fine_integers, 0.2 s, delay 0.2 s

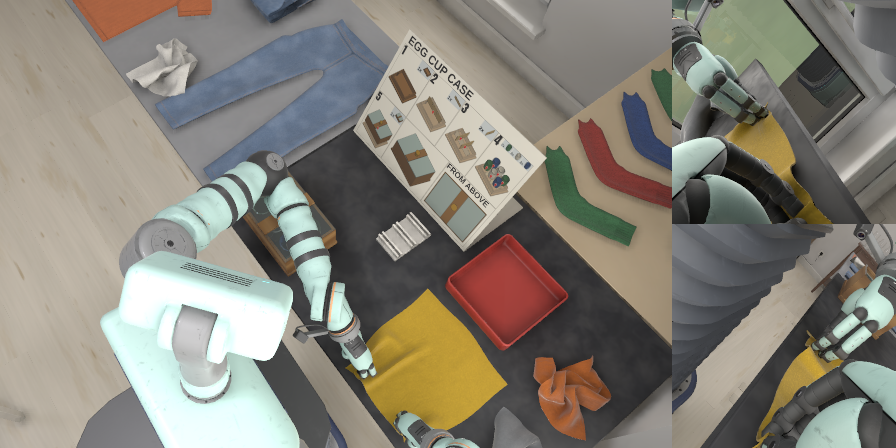R 302 -207 13, 0 1 -100, -1 100 1, 0, tips 15 39 101, 18 48 105, 5 44 103. L 300 -44 11, 0 -4 -100, -13 99 -4, 1, tips 13 -36 102, 17 -50 104, 4 -50 104. Base. Camera 122 -228 1228, 24 36 -90, 82 -57 0
30223,-20656,1268,129,-31375,-107,0,1480,3936,10147,1774,4812,10511,480,4406,10304,30028,-4408,1102,-1977,31331,-698,142,1350,-3578,10190,1743,-4954,10382,367,-5006,10372,0,0,0

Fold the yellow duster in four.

30298,-20699,1426,123,-31374,-88,0,1736,6412,8602,1657,2586,9328,448,3616,9896,30007,-4389,995,-1987,31330,-662,0,1450,-4476,9892,1741,-4255,10182,366,-4702,10301,1,-2,0
